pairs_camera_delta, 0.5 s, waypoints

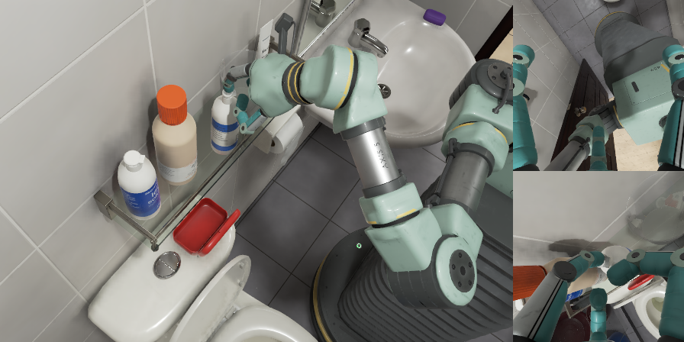R -40 -137 809, -65 -9 76, 62 52 59, 10, tips 0 -1 147, 16 9 109, -17 10 108. L 507 132 498, -10 46 88, -80 -56 20, 142, tips 0 82 147, 71 -41 147, -71 -41 147. Camera 1955, 10 -46 -88

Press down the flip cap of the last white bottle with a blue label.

R: position x=+1 y=+0 z=-1 rotation rx=-0.1 ry=+0.3 rz=-0.1 grip=+1 thumb thumb_x=+0 thumb_y=+3 thumb_z=-1 index index_x=+0 index_y=+0 index_z=+0 middle middle_x=+0 middle_y=+0 middle_z=+0 | L: position x=+1 y=+1 z=+0
